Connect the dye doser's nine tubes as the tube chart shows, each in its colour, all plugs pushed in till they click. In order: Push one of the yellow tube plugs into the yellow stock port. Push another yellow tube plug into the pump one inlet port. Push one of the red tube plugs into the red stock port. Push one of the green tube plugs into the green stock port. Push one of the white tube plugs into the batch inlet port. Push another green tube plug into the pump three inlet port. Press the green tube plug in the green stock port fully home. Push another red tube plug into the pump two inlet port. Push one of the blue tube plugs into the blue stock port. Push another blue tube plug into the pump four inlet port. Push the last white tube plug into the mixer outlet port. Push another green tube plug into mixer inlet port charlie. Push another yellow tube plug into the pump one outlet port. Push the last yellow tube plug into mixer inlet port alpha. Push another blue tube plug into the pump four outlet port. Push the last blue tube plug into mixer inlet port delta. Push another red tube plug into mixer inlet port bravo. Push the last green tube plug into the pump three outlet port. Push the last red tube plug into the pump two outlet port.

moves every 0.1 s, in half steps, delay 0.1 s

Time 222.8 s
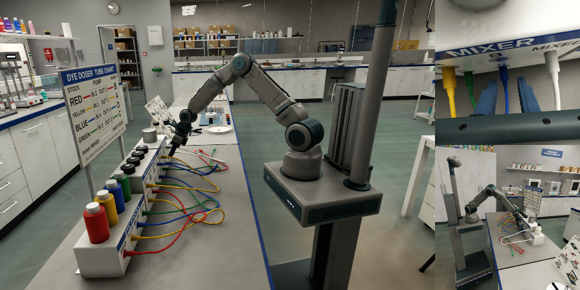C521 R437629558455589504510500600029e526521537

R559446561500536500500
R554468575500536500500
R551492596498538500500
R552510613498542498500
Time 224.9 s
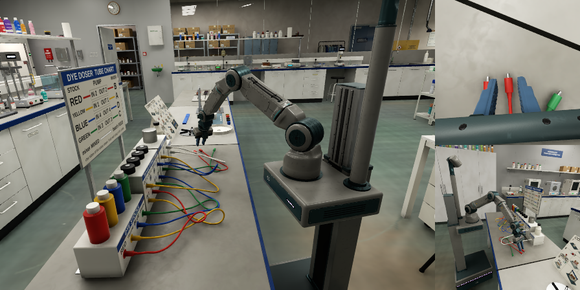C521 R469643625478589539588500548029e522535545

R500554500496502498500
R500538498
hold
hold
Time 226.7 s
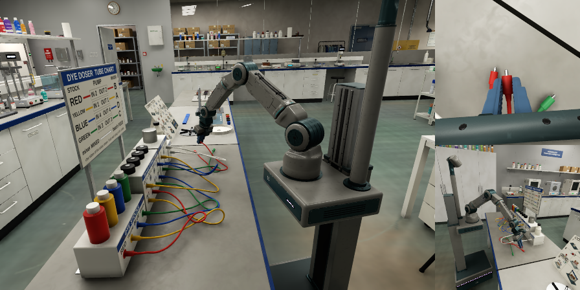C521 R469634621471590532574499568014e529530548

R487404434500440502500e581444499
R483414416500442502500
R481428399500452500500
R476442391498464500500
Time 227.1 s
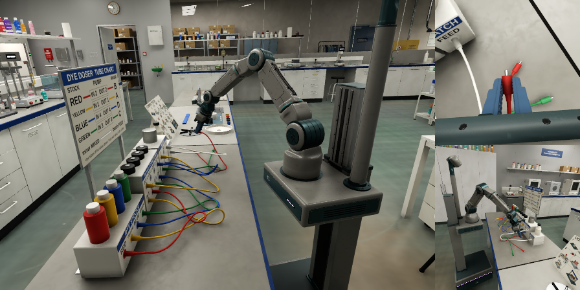C521 R466615607460590519541499591014e546517548

R469460382498474500500
R465474381498478500500
R459494387500478502500
R454512394500478502500
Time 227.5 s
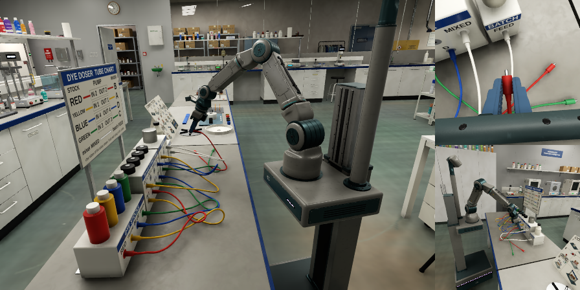C521 R460608583457590510523500597014e549509540

R446538405500478500500
R441554415500480500500
R434568424500480500500
R431568432500480502500
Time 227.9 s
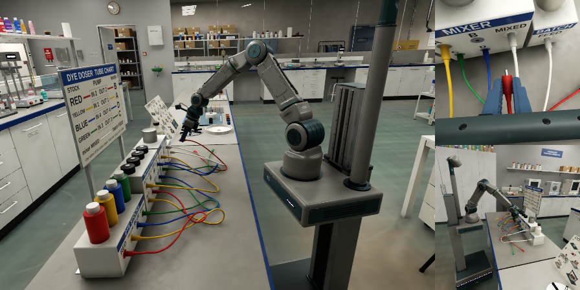C521 R449616565455589504508500600014e542510536

R441552449500486502500
R457532471
R477512487500498500500
hold
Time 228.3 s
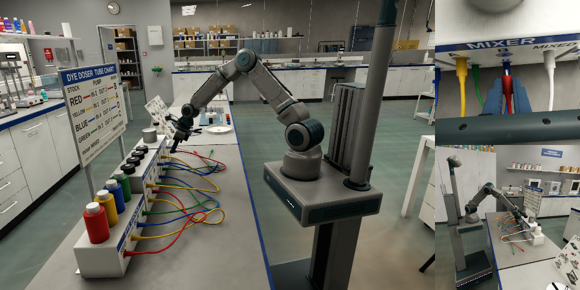C521 R438625556455589500500500600014e531517537

hold
R500498500
hold
hold
hold
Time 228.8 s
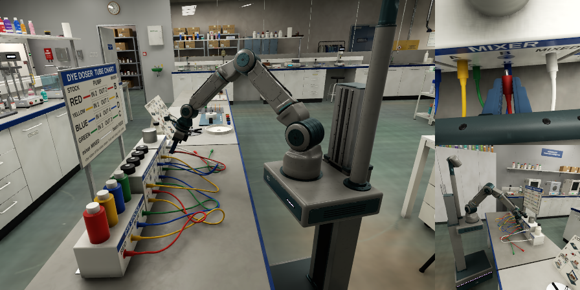C521 R437626556455589500500500600014e530518537

hold
R490500501
R480498502
R476498501
R478500500
R482500500
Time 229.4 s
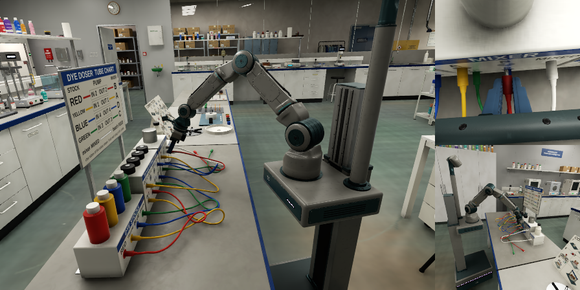C521 R434625556455589500500500600014e528519537

R482500500
R476500501
R472500501
R474500501
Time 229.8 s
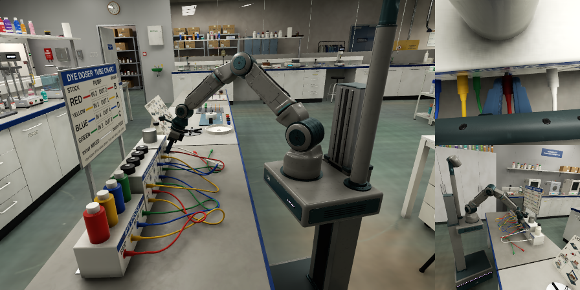C521 R432625556456590500500500600014e526521537

hold
R494498501
R504498502
R506498501
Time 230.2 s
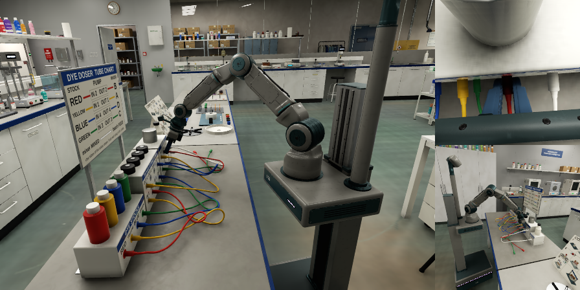C521 R430626556456590500500500600014e525522536

hold
hold
R504498498500500500514
hold
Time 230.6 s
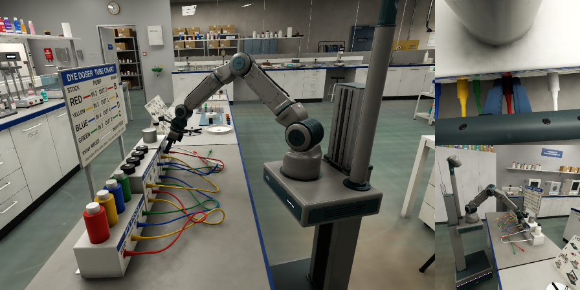C521 R430626556455589500500500600014e526521536

hold
hold
R500498500
R502480500
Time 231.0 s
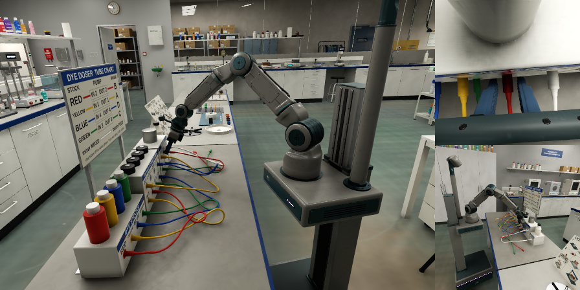C521 R431625556455589500500500600028e526521536

R508462503
R519460510500508500503
R532472520500518500500
R550484542500536500500
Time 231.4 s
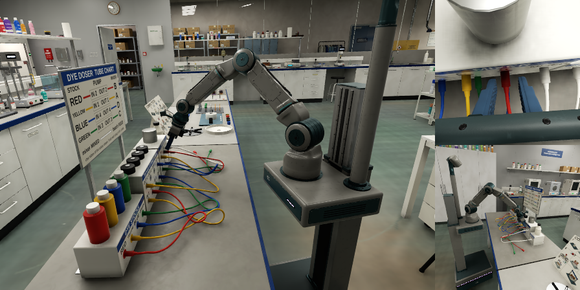C521 R434619557455589502504500600031e529517535

R569490564498554500500
R580496579498564500500
R579504585500566500500
R571518587500566500500
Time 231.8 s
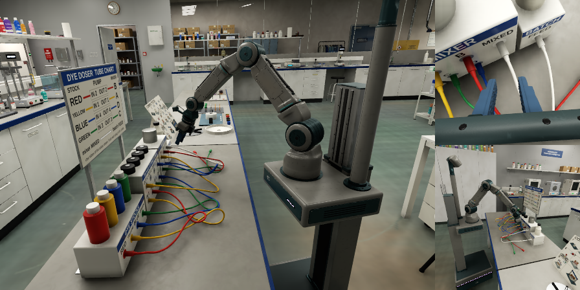C521 R447617570458589517540501592031e533510529

R566530588500566500500
R563538588500566498500
R561540587500564498500
R559540587502564500500
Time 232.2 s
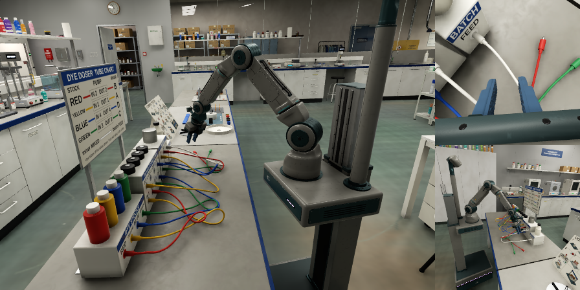C521 R461623588471589534577501564031e527511523

R562542590502566500500
R560544589500566498500
R559544587500566498500
R559546587500566500500
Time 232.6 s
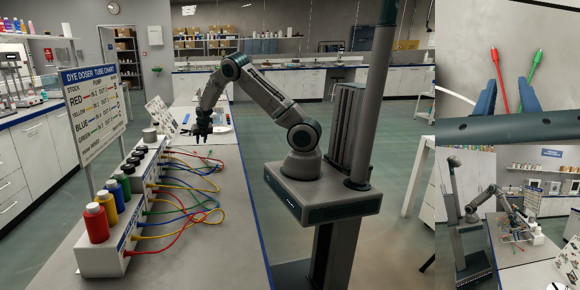C521 R474632606489589543597500523031e517520522

R557544581502562500500
R544540559502544500500
R524530535500526500500
R510516515500512500500
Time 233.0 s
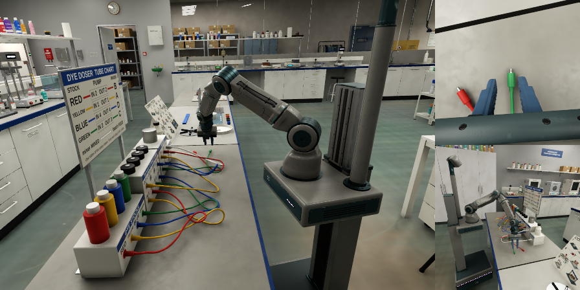C521 R484641620506589545599500486031e508535527

hold
hold
hold
R500514498502498500500
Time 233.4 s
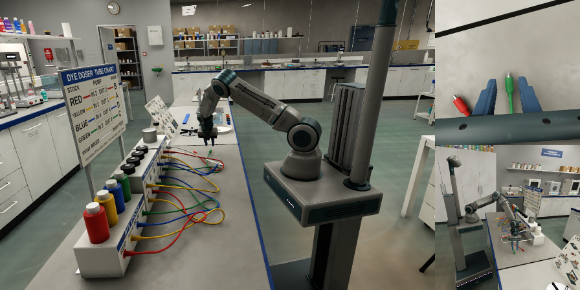C521 R484642621508589545598500483031e507538528

R500532496504498498500
R500552496
R500556498504500498500
R502540500
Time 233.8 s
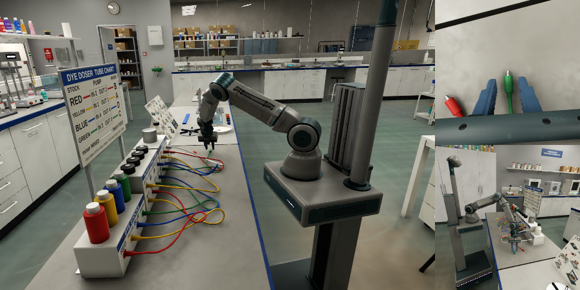C521 R484649621508588546599500483031e505541528

hold
hold
R500502500500500500469
hold
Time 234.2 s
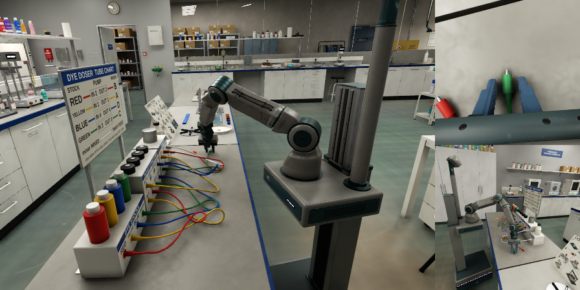C521 R485652621508588547599500483030e503545529

hold
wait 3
R502486500500496500500
R510468499500488500500
R531448495500474502500
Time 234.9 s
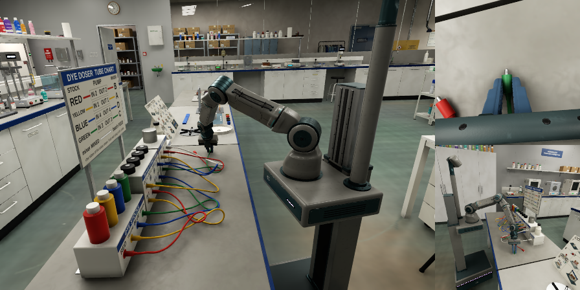C521 R485652621508588547599500484013e503544528

R554438488498458500500
R573438478498446500500
R577444462498438500500
R573452444498434500500
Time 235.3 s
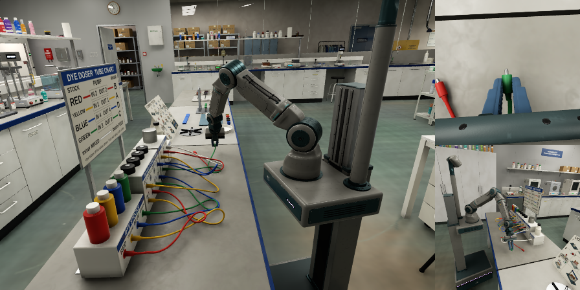C521 R494641618495588547599500511013e518526532

R565456427498434500500
R552462417498436500500
R540468414498438500500
R522468410498436498500
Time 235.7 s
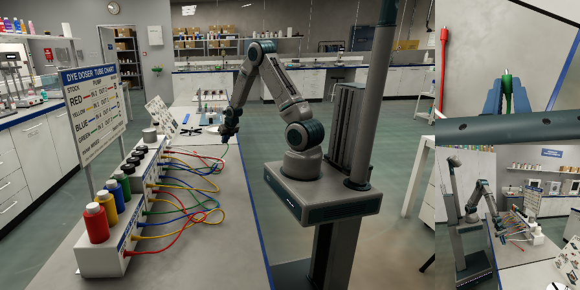C521 R507632605475588540585500553013e549508537

R505466404498434498500
R481464401496432498500
R459464403496432500500
R436464406498442500500
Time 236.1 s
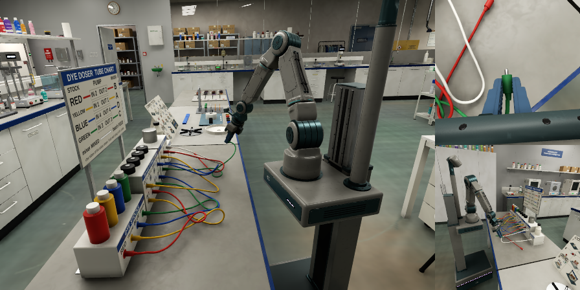C521 R508624585461589525553499585013e572502537

R420464406498458500500e508498497
R410466405498472500500
R410468407498484500500
R412474405498488500500
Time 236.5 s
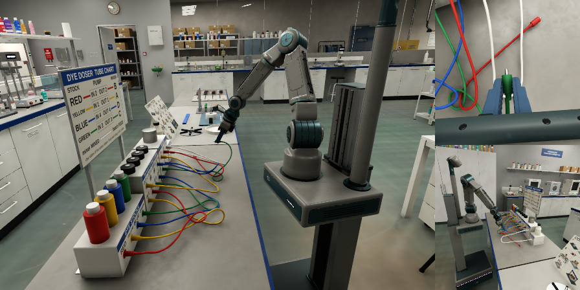C521 R494617567456589511523499597013e576501536

R413480400500490500500
R419488396500490500500
R424494393500490500500
R428500391500490500500
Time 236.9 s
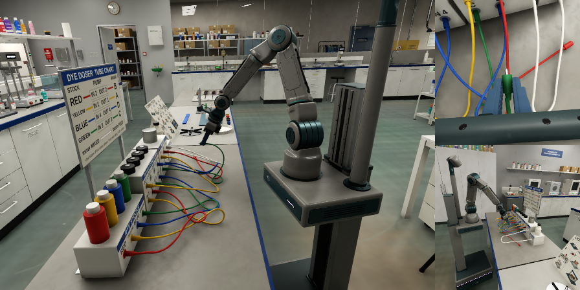C521 R476613547455589507515500599013e562497527

R430508389498490500500
R430516389498490502500
R430522391500490502500
R425530399500490500500
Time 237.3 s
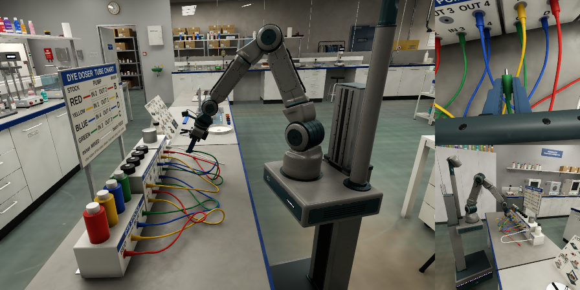C521 R461614525455589504508500600013e548497517

R420538408500490500500
R422542429500492500500
R429538448500494500500
R447526470500496500500
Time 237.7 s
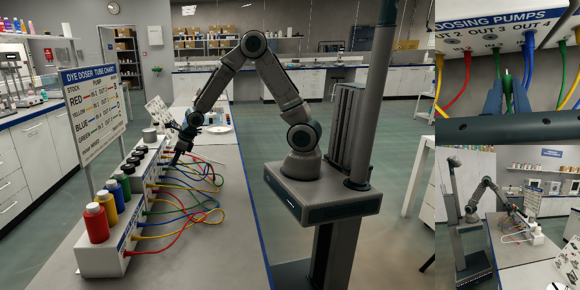C521 R446622507455589501502500600013e531503507

R467514486
R484504498
hold
hold
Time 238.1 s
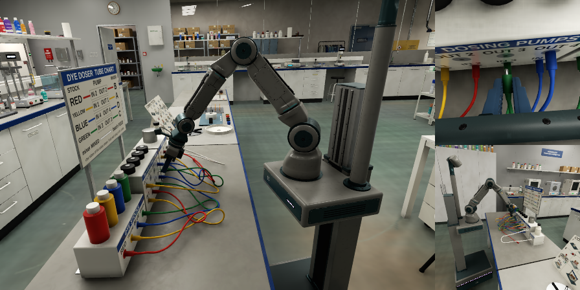C521 R438625503455589500500500600013e524508506

hold
hold
R500500498
hold
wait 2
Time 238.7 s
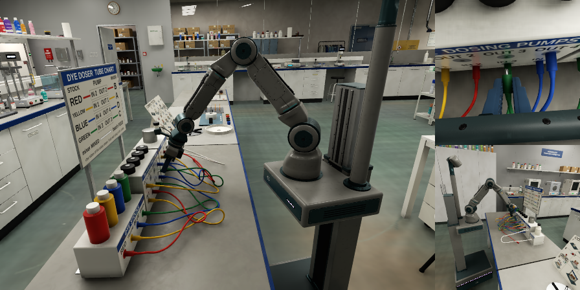C521 R438625502455589500500500600013e523508506

hold
hold
hold
hold
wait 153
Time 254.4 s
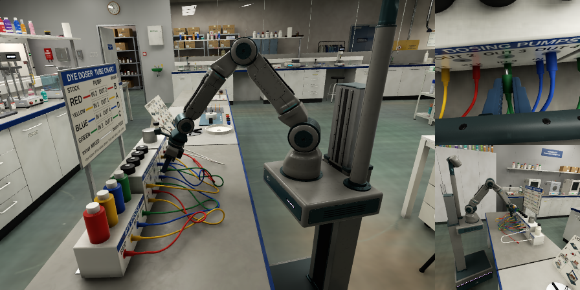C521 R438625502455589500500500600013e523508506

hold
R490500503500500504500
R477498503499500506500
R473500503499500506500
R476500501
R480498500
